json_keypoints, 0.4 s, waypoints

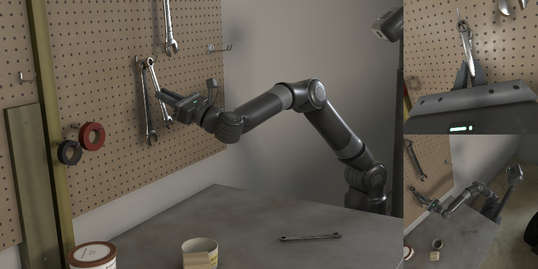R 542 587 406, 92 -3 39, -10 -98 15, 17. Camera -158 1784 619, 42 -87 -24, -90 -43 -5
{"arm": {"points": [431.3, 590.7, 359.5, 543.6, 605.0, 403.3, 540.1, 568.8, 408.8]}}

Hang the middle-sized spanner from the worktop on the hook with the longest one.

{"arm": {"points": [465.1, 616.2, 337.0, 568.9, 607.7, 397.5, 565.3, 588.1, 397.5]}}
